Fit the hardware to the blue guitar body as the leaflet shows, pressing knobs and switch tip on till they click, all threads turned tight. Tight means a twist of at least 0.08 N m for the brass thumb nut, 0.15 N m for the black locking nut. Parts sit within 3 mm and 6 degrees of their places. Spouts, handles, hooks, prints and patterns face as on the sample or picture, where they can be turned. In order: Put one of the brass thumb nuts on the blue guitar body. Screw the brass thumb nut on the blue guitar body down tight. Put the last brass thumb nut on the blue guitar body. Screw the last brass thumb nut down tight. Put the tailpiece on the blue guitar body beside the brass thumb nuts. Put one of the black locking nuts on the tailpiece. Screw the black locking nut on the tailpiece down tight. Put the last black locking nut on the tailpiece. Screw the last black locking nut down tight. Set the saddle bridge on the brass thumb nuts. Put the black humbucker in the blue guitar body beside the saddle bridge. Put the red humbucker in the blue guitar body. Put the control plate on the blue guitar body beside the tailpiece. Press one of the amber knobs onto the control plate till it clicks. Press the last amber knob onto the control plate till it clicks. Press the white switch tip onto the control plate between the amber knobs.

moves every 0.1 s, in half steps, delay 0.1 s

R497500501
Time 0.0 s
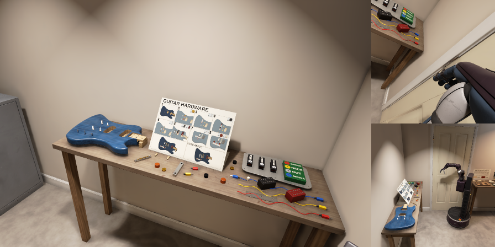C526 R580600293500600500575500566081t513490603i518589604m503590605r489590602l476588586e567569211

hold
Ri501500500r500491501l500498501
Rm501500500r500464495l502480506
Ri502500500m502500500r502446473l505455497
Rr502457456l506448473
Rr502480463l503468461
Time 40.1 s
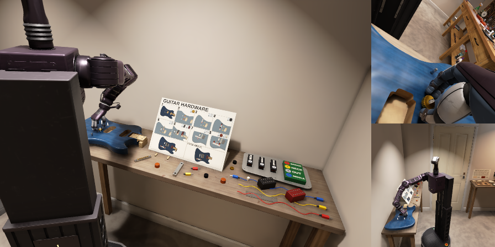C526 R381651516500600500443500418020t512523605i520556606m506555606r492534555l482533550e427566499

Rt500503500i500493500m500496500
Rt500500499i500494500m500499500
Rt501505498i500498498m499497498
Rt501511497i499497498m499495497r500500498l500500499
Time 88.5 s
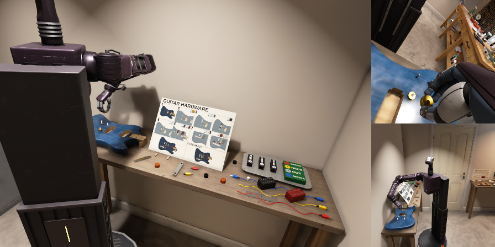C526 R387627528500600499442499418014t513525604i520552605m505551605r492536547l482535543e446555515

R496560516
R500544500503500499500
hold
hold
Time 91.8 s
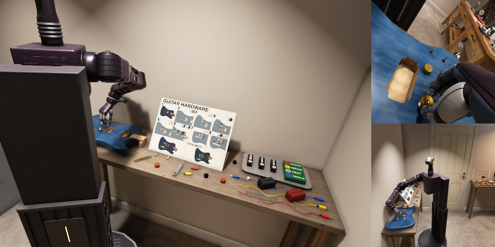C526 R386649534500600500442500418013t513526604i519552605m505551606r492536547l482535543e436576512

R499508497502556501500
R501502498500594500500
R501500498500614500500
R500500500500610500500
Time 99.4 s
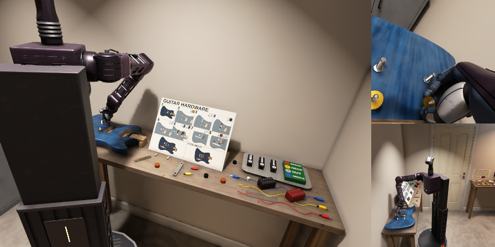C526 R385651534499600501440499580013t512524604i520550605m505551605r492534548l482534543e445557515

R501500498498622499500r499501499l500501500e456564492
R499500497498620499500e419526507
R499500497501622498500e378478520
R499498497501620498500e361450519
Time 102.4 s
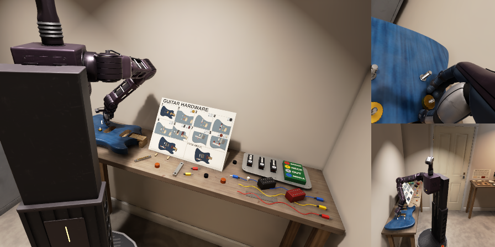C526 R386651534500600500432500573027t513519604i520559606m506559605r491534556l482533550e449558514

R500500500500384500500
R498500499498386499500
R497498497498382499500e457506508
R494498498500384500500m500502501e462534503
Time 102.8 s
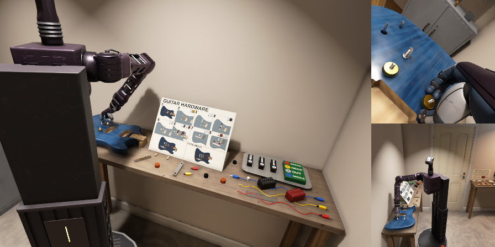C526 R386651534500600500400500503027t513519604i520559606m505558605r491534556l482533550e442555516

R499500497500386500500e464558498
R501500498499384497500e451564492
R503498497499396497500
R502500496499434497500
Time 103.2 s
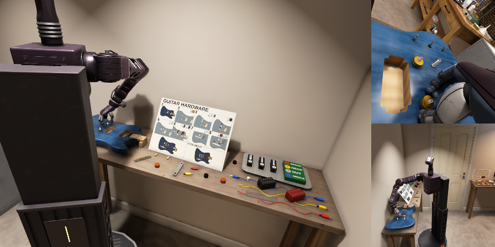C526 R385651534499600501421500439027t513519604i520559606m505559606r491534556l482533550e436563516

hold
hold
R499498497500500500500t500505500i500494500m500494500
hold
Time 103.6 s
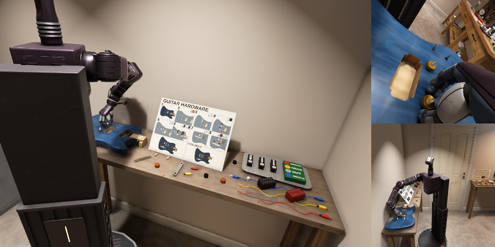C526 R386651534500600500442500419027t513519604i520559606m505559606r491534556l482533550e430566515

Ri500494499m500494499
Rt500504500i500494499m500494499
Rt499499500i500495500m500495500
Rt499500500i500501500m500499500
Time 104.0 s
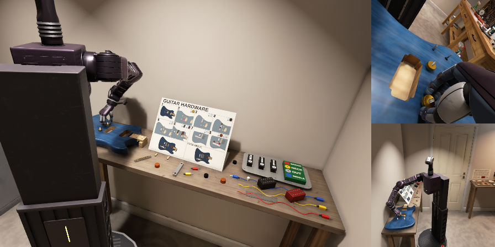C526 R385651534500600500442500418016t513523605i520552605m505552605r491534556l482533550e430566515

Rt500505498i500500499m500499499r500500499
Rt501511497i499498498m500497498r500500497l501500498
R499500497500510500500t501511497i499496499
R499498497500548500500t500507498
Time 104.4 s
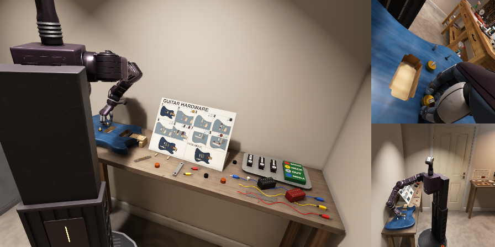C526 R386651534500600500442500419015t513525604i520552605m505552605r491534554l482533549e430567515

R497498497500586500500r500500498l501500498
R499498497500610500500r500500498
R498498499500616500500t500508498i500497499r500500498l500500498
R496498498502616501500t501508498m499495498r500500498l500500498
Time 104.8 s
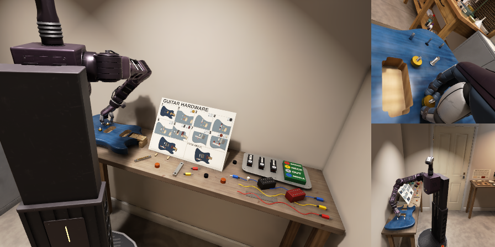C526 R386651534500600500407500463015t512525604i519551605m506552605r492534552l483533547e441563515

R494498498502616501500t502509498i500496499r500500498
R494498498501614503500t502511498i499496499r500500498l500500498
R496498500499616502500t503511497r500501498e472472510
R497498501500616500500t503513497m500495498l500501499e496508500
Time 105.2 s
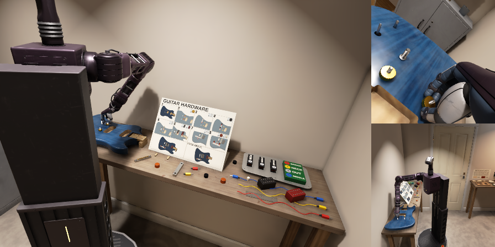C526 R385651534498600500412499548014t512524604i519550605m505551605r492534549l482533544e443552516

R498498499501616498500e515552489
R498500499501616498500r500501499l500501499e524584480
R500500500499616497500l500501499
R498500499499616497500t502512497
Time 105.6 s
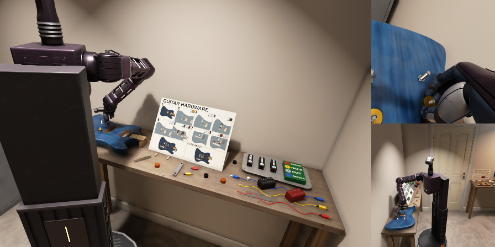C526 R386651534499600500473500596014t513525604i520551605m505552605r492535548l482534543e445565513

R498500499501614498500i499495498m500494497r500501499l500501499e435544499
R497502497501616498500e399498514
R496500498501616498500e370458521
R498498499501616498500e368448514
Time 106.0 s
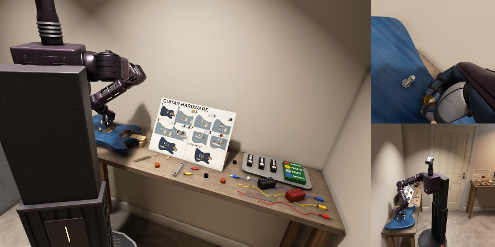C526 R386651534500600499548501588013t513526604i520552605m505552605r492536547l482535543e428566516

R498498499501606498500t501507498i500496499m500495498e395462501
R498498499500568500500t500502500i500499500m500499500
R498498499500530500500t500499500i500502500m500501500
Rt500497500i500504500m500503500
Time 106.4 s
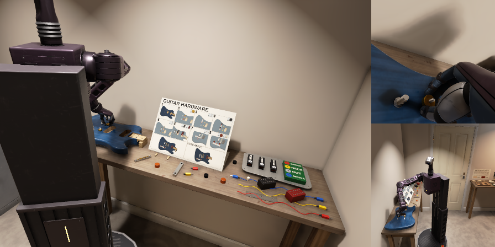C526 R386651534500600500584500555015t513525605i520552605m505553605r492536547l482535542e415561516

R499500497t501495500i500506500m500505500
Rt501495500i500505500m500505500r500500501l500499501
Rt500497500r500498505l500498504
Ri500502500r500499504l500499503
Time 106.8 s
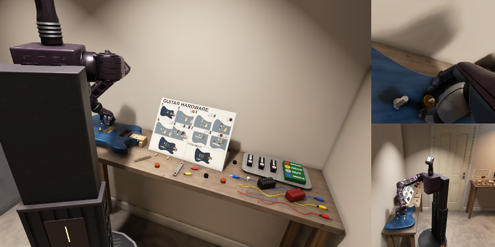C526 R386651534500600500584500554025t513520605i520558605m505558605r492536548l481535543e415562516

R498500499500490500500r500498504l501499505e497490501
R498498499502452501500r500498503
R498498499500412500500r500499503l501499503e540486508
R501498498500390500500e572492509
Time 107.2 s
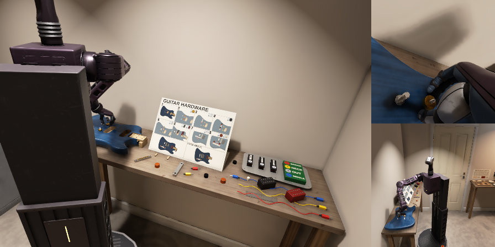C526 R385651534500600500566500576027t513519605i520559605m505559605r492533553l482533549e417559517

R502500496500384500500l500500501e585498505
R500500496500384500500r500500501l500500501e603508498
R497498497500384500500e618520487
R498498499501386503500r500501501e622524478
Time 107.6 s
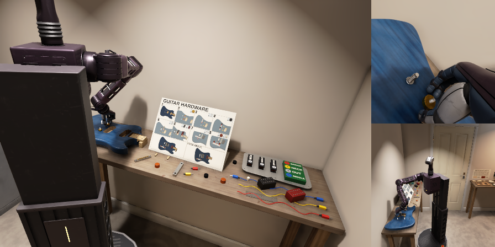C526 R385651534501600499493501600027t513519605i520559605m505559605r492533555l482533550e436561516

R500498500501384503500
R500498500501384503500
R497498501502384501500
R497498501500386500500
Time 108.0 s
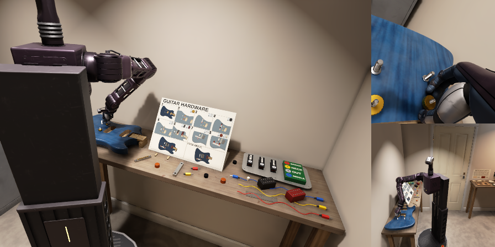C526 R386651534500600500432500573027t513519605i520559605m505559605r492534555l482533550e448559514

R498498499500384500500
R500498500500384500500
R498498495499382502500e459512509
R493498495500384500500m501504501e462538503
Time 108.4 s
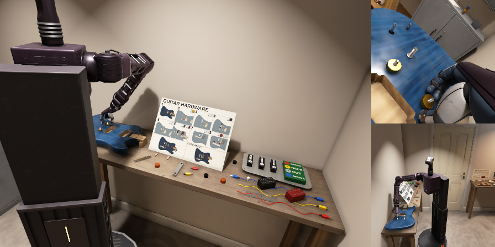C526 R386651534500600501400500504026t513519605i520559605m505557605r492534555l482533550e444554516

R497500497499384497500e463554495
R502500496499386497500m500501500e450564494
R503500497499396497500
R502498496499432497500
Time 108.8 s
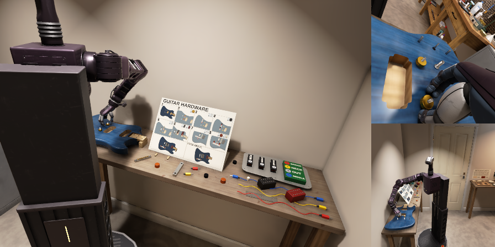C526 R385651534499600500427500432028t513519605i520559605m505560605r492534555l482533550e436563516

hold
hold
R500500496500500500500t500506500i500496500m500495500
hold
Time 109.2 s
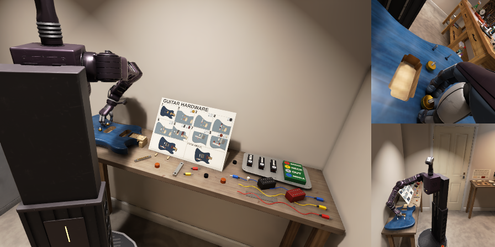C526 R386651534500600500442500418026t513520605i520558605m505559605r492534555l482533550e430566516

Ri500496500m500495500
Ri500496500m500495500
Rt500499500i500496500m500495500
Ri500496500m500495500
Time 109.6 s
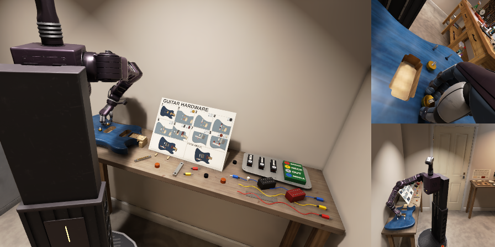C526 R386651534500600500442500418017t513523605i520553605m505552605r492534555l482533550e430566516

Ri500496500m500495499
Ri500495500m500500499
Rt500506499i500499500m500498499
Rt500511497i499498498m500496498r500500498l500501499
Rt500511497l501500498
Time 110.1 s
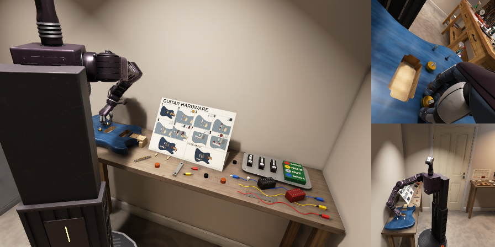C526 R385651534500600500442500418015t513523605i520551606m505551605r492534555l482533550e430566516

Ri499496498r500500497
R499498497t501509498i499495499m500495498l501500498
Rm500494498r500500498l500500498
Rr500500498l500500498
Rt501510498r500500498l500500498
R499500497500528500500r500500498l500500498
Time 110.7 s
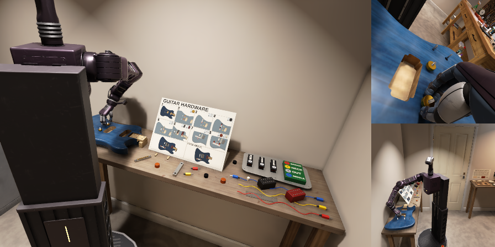C526 R385651534500600500442500418014t512524605i520551605m506550605r492534551l483533547e430566516

R498500499500570500500r500500498
R499498497502602501500t502511497r499500498l500501498
R499498497502614501500t502512496i499494498m499494497r499501498
R499498497500616500500m499493497
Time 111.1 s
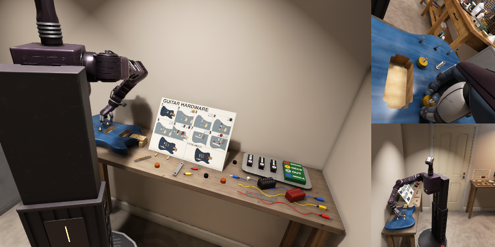C526 R385651534500600500416500446014t512524605i520551605m506550605r492534549l482533544e439563515

R496498498499616502500l500501499
R494498498499614502500r500501499
R496498498501616503500t502513497m500494498e471458512
R496498498502616501500e482486506
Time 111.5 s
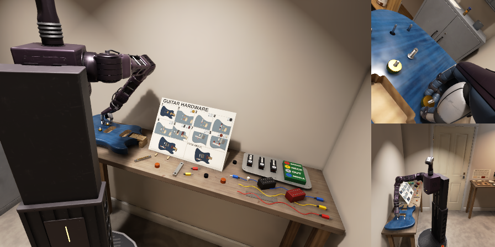C526 R385651534499600499405500530014t512524604i520550605m505549605r491535547l482535543e444553516

R498498499501616498500e504528495
R499500497499616497500e520570484
R499500497499616497500e516588478
R500500496499616497500
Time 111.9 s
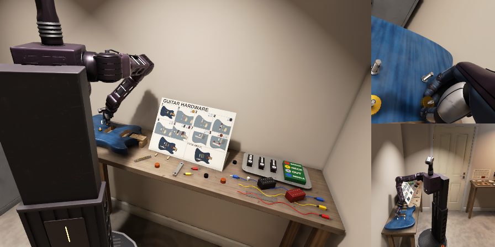C526 R385651535499600500446499584014t512523605i520550605m505549605r491535547l482535543e445558515

R497500497500614500500e450556494
R495500496500614500500e416520508
R495500496500614500500e380472521
R495500496501616498500e366448519
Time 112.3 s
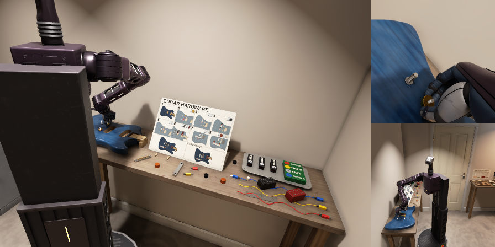C526 R386651534499600500520501598013t513524605i520551605m505550606r491535547l482535543e438569514

R496498498501616498500t502512496r500501500e373454507
R496498498501590498500t501506499i500497500m500497499e412474497
R496498498500548500500t500499500i500501500m500501500r500499500
Rt500498500i500503500m500502500r500499500
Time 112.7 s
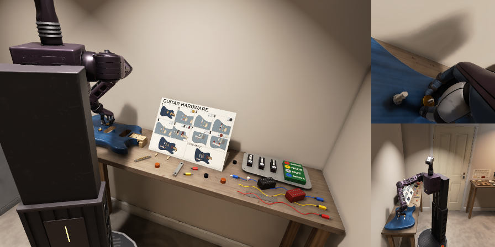C526 R386651534500600500581500559014t513524605i520551605m505550606r492536547l482535543e416561516

R496500498t500496500i500505500m500504500
Rt500494500i500507500m500509500r500500501l500500501
Rt500496500i500505500r500499503l500499503
Rt500499500m500505500r500499506l501498504
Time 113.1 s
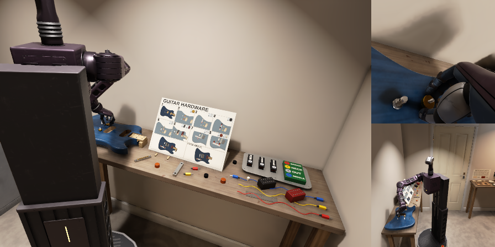C526 R386651534500600500584500554023t512520605i520556605m505555606r492535547l482535543e414561516

Rm500501499l500499504
hold
Rr500500502l500500502
R498498499500474500500r500500502
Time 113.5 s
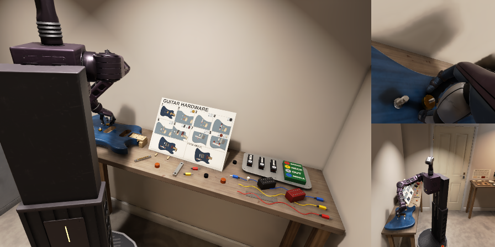C526 R386651534500600500584500554028t512519605i520559605m505559605r492534553l482533548e414561516

R498500499500432500500l500500501
R501500498500398500500l500500501e557490509
R501498498500386500500r500500501e575492508
R500498496500382500500e597504502
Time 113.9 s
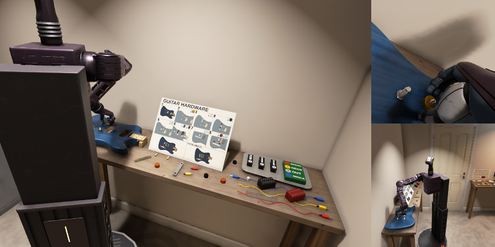C526 R385651534500600500558500581028t512519605i520559605m505559605r492534555l482533549e419559517

R499498497500382500500e612514493
R499500497499384502500e625526481
R500500500501384503500e614516477
R500498500502384501500
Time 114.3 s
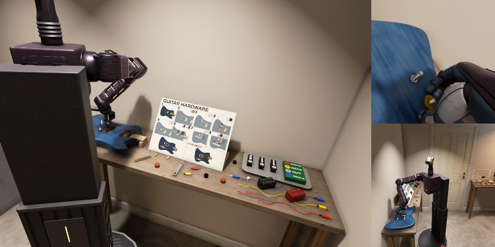C526 R385651534501600499484501599028t512519605i520559605m505559605r492534556l482533550e439561516

R498498499502382501500
R496498498500384500500
R498498499499386502500
R500498500499386502500
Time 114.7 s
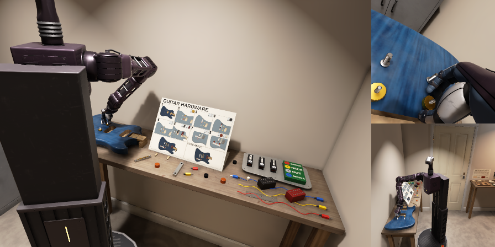C526 R385651534501600500418500558028t512519605i520559605m505559605r492534556l482533550e448557514

R500498500500384500500e461496510
R493500495500382500500e458524506
R494500498501384498500e461546501
R499500497499386497500e457562495
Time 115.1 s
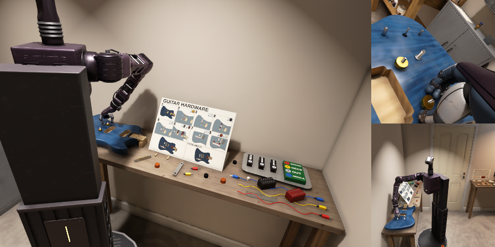C526 R385651534499600501401499483027t512519605i520559605m505559605r492534556l482533550e442556516

R503500497499386497500
R504500495499412497500
R500498496498454499500
hold
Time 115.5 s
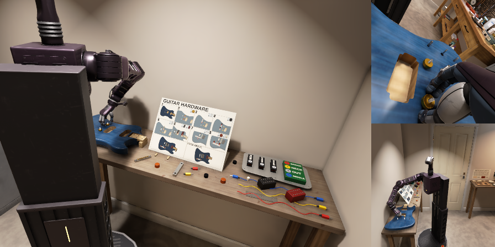C526 R386651534500600500441500420028t513519605i520559605m505559605r492534556l482533550e429566515

Rt500503499i500499500m500499500
Rt500507499i500495500m500496500
Rt500506500
Rt500504500i500495500m500496500
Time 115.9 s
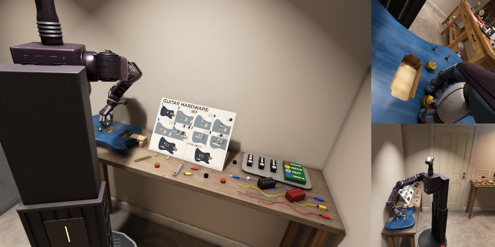C526 R386651534500600500442499419021t513523604i520556605m505557605r492534556l482533550e429566515

Rt500499500i500495500m500496500
Ri500495500m500496500
Ri500494500m500496500
Ri500499500m500495500
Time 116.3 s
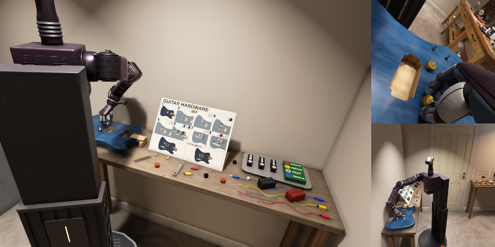C526 R385651534500600500442499419016t513523604i520551606m505552605r492534556l482533550e429566515

Rt500503500i499498499m500499500
Rt501508498i499496498m500498498r500500499
Rt501510498i499494498m500498498r500500497l501500498
R498500499501526498500t500508498m500497498
R498500499501568498500t500508498m500496498
